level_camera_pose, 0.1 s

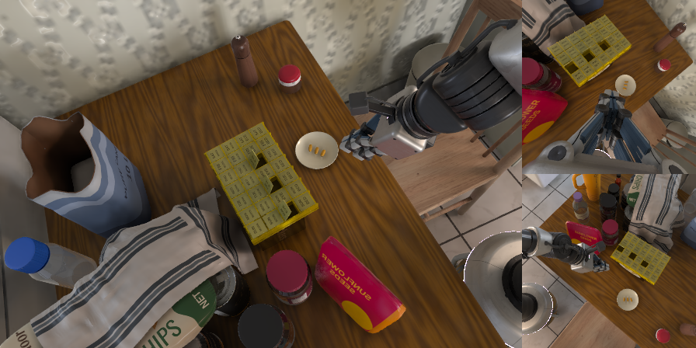R 85 580 322, -41 88 24, 42 -5 91, 0. Camera 858, -13 89 43, 99 14 0
R521645330459588524542495591000

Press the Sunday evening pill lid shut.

R518647327451586513526500596000
